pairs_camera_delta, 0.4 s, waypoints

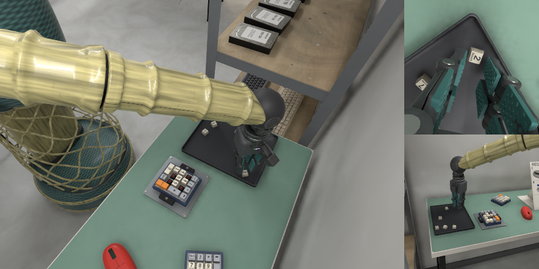R 122 81 708, -3 59 81, -98 15 -15, 24. Camera 658, 3 -58 -81

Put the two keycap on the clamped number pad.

position x=-1 y=+6 z=+7
